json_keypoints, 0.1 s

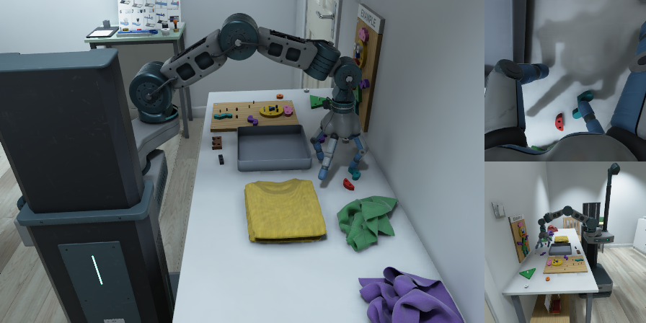R 154 -598 29, 0 -1 -100, -54 -84 1, 75, tips 0 -47 157, 124 0 138, 0 47 158, -124 0 138. Base. Camera -801 -298 644, 84 -2 -54, -4 -100 -3
{"arm": {"points": [154.9, -596.9, 149.0, 180.1, -558.2, 28.6, 128.6, -637.6, 29.5], "thumb": [0.0, -47.0, 157.2], "index": [123.8, 0.0, 137.8], "middle": [0.0, 46.7, 157.6], "ring": [-124.2, 0.0, 137.9]}, "base": [0.0, 0.0, 0.000]}

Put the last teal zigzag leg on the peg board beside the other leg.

{"arm": {"points": [155.1, -597.5, 146.8, 180.2, -558.6, 26.9, 130.3, -635.8, 26.7], "thumb": [0.0, -46.7, 157.2], "index": [123.9, 0.0, 137.7], "middle": [0.0, 43.9, 157.6], "ring": [-124.4, 0.0, 137.5]}}
